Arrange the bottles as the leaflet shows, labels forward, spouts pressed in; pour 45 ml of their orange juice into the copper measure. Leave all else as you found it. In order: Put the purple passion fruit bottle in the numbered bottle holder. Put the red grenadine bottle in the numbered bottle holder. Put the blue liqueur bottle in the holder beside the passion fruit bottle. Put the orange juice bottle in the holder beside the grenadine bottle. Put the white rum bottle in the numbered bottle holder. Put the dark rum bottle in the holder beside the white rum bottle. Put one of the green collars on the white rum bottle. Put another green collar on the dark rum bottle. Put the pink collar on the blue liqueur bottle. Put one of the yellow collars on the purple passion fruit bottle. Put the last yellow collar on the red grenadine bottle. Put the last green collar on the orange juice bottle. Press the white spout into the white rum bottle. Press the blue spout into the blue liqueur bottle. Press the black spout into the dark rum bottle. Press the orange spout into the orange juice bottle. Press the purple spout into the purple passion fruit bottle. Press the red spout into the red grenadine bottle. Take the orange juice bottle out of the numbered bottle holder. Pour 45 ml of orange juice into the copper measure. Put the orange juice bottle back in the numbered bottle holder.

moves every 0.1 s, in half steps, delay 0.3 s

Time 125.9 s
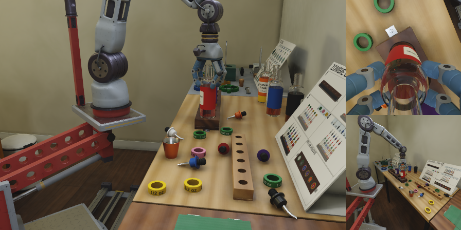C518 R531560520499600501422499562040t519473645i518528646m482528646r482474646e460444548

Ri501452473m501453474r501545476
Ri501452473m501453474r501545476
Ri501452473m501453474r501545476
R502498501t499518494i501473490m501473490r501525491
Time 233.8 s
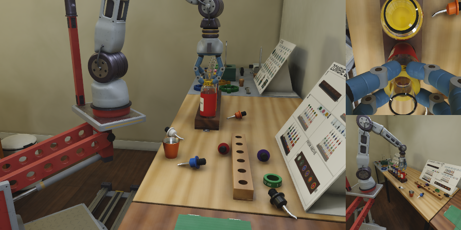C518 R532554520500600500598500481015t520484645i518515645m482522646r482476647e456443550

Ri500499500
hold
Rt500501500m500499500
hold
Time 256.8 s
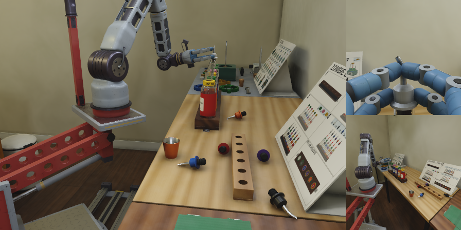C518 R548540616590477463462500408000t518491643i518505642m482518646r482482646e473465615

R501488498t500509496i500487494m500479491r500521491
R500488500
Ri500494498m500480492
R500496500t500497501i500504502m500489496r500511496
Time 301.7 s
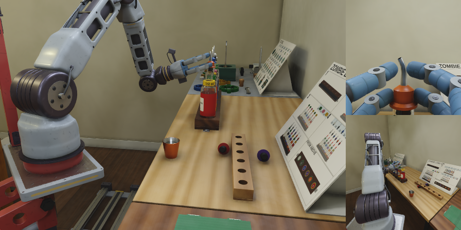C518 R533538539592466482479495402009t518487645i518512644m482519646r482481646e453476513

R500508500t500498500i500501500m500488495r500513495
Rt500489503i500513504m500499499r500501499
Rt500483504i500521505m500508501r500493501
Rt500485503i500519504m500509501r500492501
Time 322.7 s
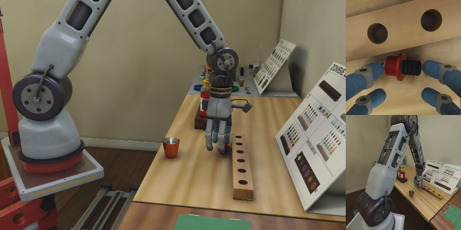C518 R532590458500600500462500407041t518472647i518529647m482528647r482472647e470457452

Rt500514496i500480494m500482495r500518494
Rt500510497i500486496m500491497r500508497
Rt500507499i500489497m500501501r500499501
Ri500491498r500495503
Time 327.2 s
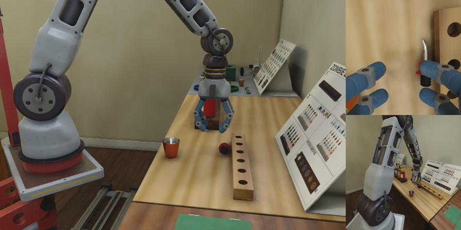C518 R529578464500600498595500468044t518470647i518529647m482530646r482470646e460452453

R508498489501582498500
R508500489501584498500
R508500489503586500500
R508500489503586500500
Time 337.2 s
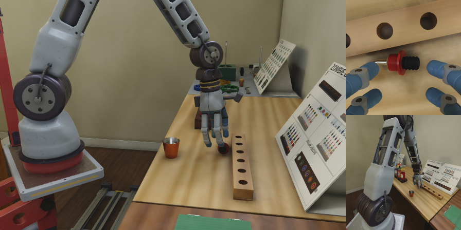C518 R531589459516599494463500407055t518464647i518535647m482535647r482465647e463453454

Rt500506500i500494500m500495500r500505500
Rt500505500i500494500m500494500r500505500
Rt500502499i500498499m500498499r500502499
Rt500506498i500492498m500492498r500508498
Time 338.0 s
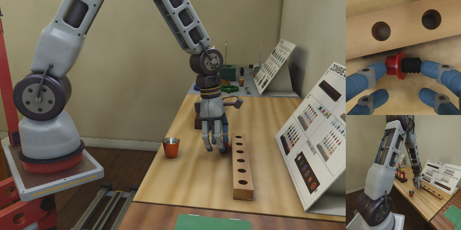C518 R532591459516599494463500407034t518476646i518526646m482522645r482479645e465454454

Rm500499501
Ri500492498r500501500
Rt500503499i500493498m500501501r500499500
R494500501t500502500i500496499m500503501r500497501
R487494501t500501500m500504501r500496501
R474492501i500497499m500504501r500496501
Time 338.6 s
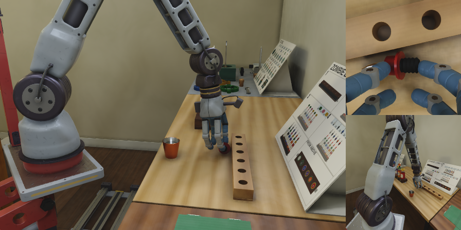C518 R532591459516598494463501407030t518478646i518524647m482517645r482483644e465454454

R459494502t500501500i500499500
R456500503t500498500i500502501m500504501r500497501
R464508501t500496500i500504501m500504501r500496501
R480510500t500496500m500504500r500496501
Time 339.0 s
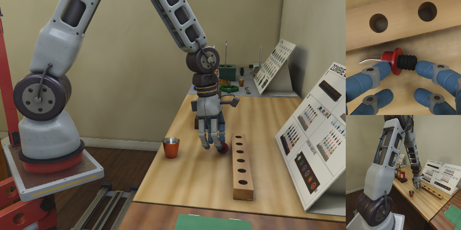C518 R527589459516599494463500407027t518479646i518522646m482521646r482479646e461452454

R490506500t500494500i500506500m500506500r500494500
Rt500492500i500508500m500509500r500491500
Rt500491500i500509500m500509500r500490500
Ri500507500r500493500
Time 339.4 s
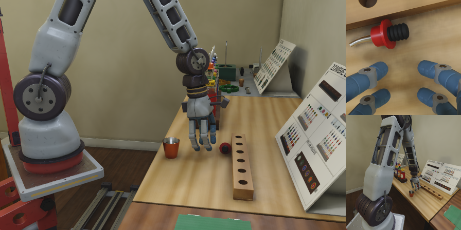C518 R522591459516599494463500407037t518474646i518526647m482526646r482474647e459451454

hold
Rm500502500
hold
hold
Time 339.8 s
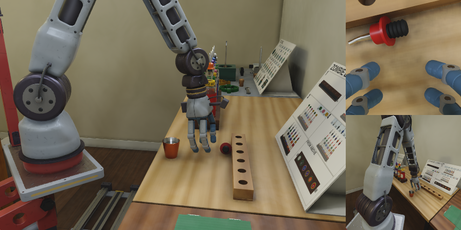C518 R522591459516599494463500407054t518465646i518535647m482535646r482465646e459451454

hold
R496470502500494500500t500503500i500496500m500497500r500503500
R494444505499486502500t500505500i500495500m500495500r500505500
R500444507495458506500i500495500
R509472509492432511500t500505500i500495500m500495500r500505500
R516486509491414513500t500505500i500495500m500495500r500505500
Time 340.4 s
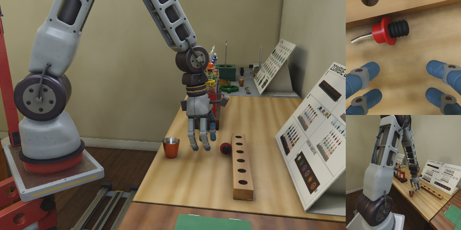C518 R521585460516599494467500406050t518467646i518533647m482533647r482467647e454449453

R516492509491410513500t500502500i500496499
R519492509492408514500t500507499i500489498m500489498r500510498
R517492507493408512500t500501500i500498500m500499500r500501500
R517492507496408512500i500502500
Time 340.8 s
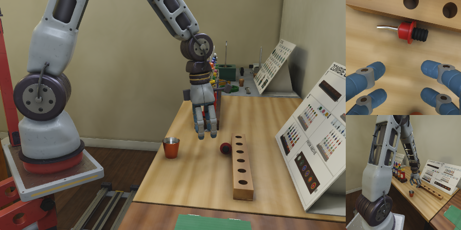C518 R523581462511599495520493402039t518473646i518527647m482528647r482472647e454449453

R516494509499408512500i500504501
R516494509499412512500
R514494508500420510500
R511494505500442507500
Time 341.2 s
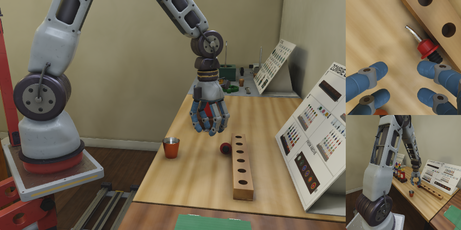C518 R526579463504600497575495434035t518474646i518525646m482526646r482474646e458451453

R508496503500462503500
R503498502502482501500
hold
R501500498500500500500
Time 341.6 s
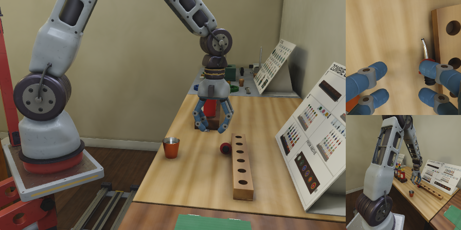C518 R529578465500600498596500472036t518474646i518526647m482526646r482474646e460452454

hold
hold
R501500498500512500500t500496500i500504500m500504500r500496500
R504500495500528500500t500492500i500507500m500507500r500493500
R506500492500552500500t500491500i500509500m500508500r500492500
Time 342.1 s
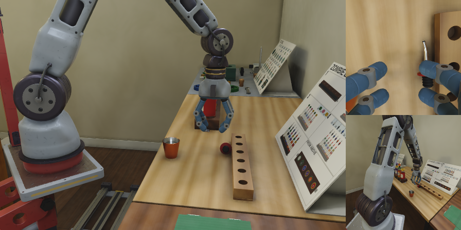C518 R529578465500600499597500474036t518474646i518526647m482526646r482474646e460452454

R508500489501574498500m500506500r500494500
R511500485501588498500
R509498484501594498500
R509498484501594498500
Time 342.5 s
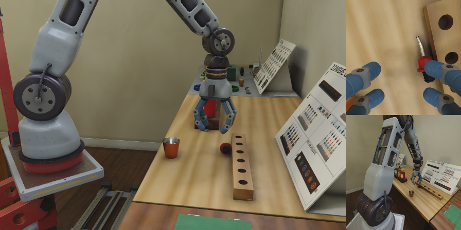C518 R530578463500600499583500444053t518465646i518534647m482534646r482466646e461452453

R509500484501594498500
R511500485502592501500
R509500487502586501500
R507498490500566500500
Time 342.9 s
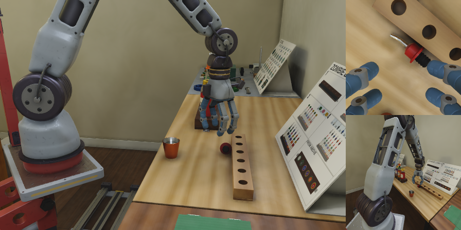C518 R532578460500600500532500405055t518464646i518536647m482535646r482465646e462453452

R505500494500544500500
R502500497500522500500
hold
hold
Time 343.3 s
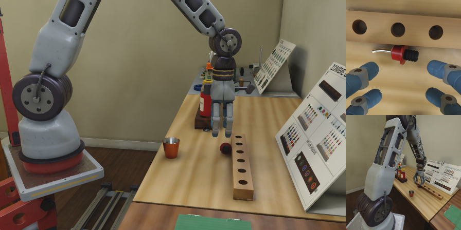C518 R533578458500600500485500401055t518464646i518536647m482535646r482465646e463453451

hold
R500522500500502500500
R500542500500506500500
R500552500
R500544500
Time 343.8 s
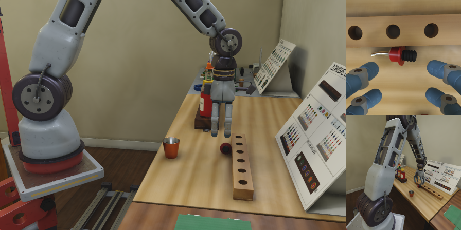C518 R534578458500600500481500402055t518464646i518536647m482535646r482465646e464454451

R500536500
R500528500
hold
R500506500
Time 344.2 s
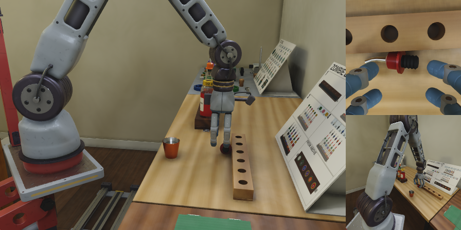C518 R534588458500600500479500402055t518464646i518536647m482535646r482465646e469457451

hold
Rt500503500i500496500m500497500r500503500
Rt500507500i500495500m500495500r500505500
Ri500495500
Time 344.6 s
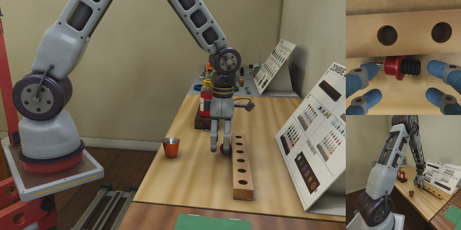C518 R534590458500600500479500402055t518464646i518536647m482535646r482465646e471458451

Rt500505500i500495500m500495500r500505500
Rt500504500i500495500m500495500r500505500
Ri500495500m500495500r500505500
Rt500504499i500494499m500494499r500505499
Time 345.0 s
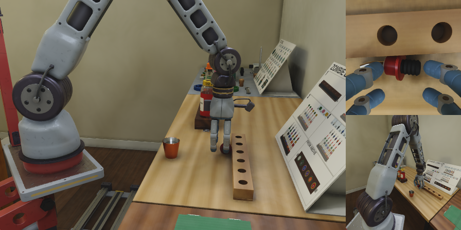C518 R534590458500600500479500402043t518471646i518530647m482530647r482470647e471458451

Rt500509498i500487497m500488497r500512497
Rt500514495i500480493m500483494r500518494
Rt500510497i500486495m500491497r500510497
Rt500508498i500487496m500495499r500505499
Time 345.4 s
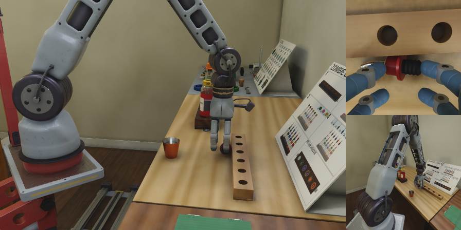C518 R534590458500600500479500402037t518474646i518526647m482522645r482477645e471458451

Rt500506500i500490498m500502502r500498502
Rt500504500i500493499m500504503r500495503
Rt500503500i500494499m500506502r500494502
Rt500501500i500495499m500506502r500494502
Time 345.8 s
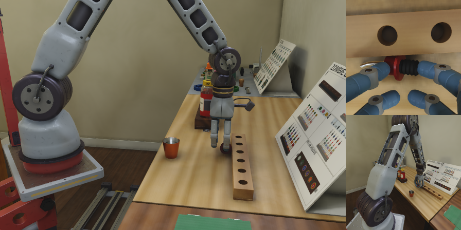C518 R534590458500600500479500402030t518478645i518524646m482513643r482487643e470458451

R497502500i500497499m500506501r500494501
R492498504t500501500
R482492507t500500501i500498499m500503500
R468492514r500498500
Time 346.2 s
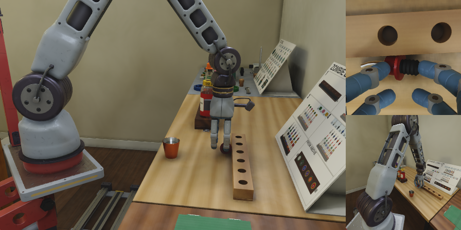C518 R534590458500600500479500402031t518478646i518524647m482519646r482481646e470457451

R457496518i500498500m500502501
R461506516t500498500i500501501m500503501r500497501
R475510511i500502501
R488508506500500500500t500495499i500505500m500505500r500495500
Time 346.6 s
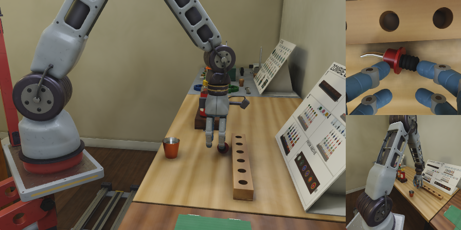C518 R528589460500600500479500402030t518477647i518523646m482522646r482477646e466455452

Rt500492500i500508500m500508500r500492500
R500500500t500490500i500510500m500510500r500490500
Ri500508500
Rt500496500
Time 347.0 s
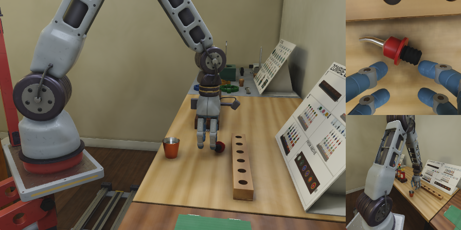C518 R524590462500600500479500402040t518472646i518528647m482528647r482472646e465454453

hold
hold
hold
hold
R502472501500496500500t500504500i500497500m500497500r500503500
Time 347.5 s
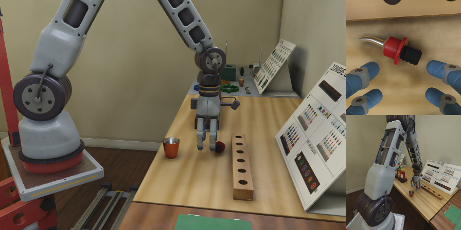C518 R524590462500600500479500402055t518465647i518535647m482535646r482465646e465454453

R504446501500488500500t500505500i500495500m500495500r500505500
R513446502500464500500t500505500i500495500
R523470502500440500500t500505500i500495500m500495500r500505500
R529484504500422500500t500504500i500495500m500495500r500505500
R531488505500416500500t500504499i500494499m500494499r500506499
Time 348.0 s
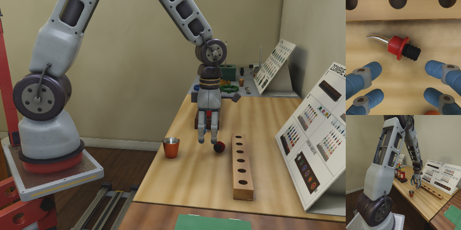C518 R525582462500600500490500401046t518469647i518531647m482531647r482469646e460452452

R532492506500414500500t500501500i500499500m500499500r500501500
R531494505498418499500i500499500m500499500r500500501
R525494503498432499500
R519494501500452500500
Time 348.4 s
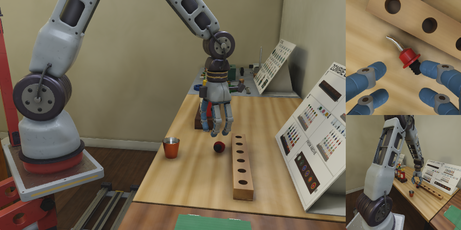C518 R532580463500600500544500410037t518474646i518526646m482526646r482474646e463453453

R510498500500474500500
Rr500500499
Rm500501500
hold
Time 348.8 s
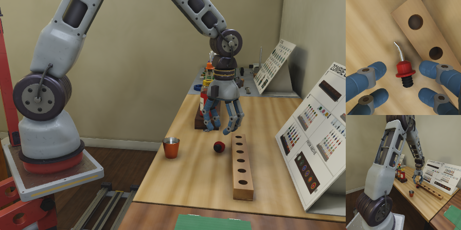C518 R536579463500600500573500432037t518473647i518526646m482526646r482473647e465454453

hold
R491504491500502500500t500504500i500497500m500497500r500503500
R483510480t500505500i500496500m500496500r500504500
R469520460500504500500m500496500r500504500
R462530450500506500500t500504499i500494499m500495499r500505499
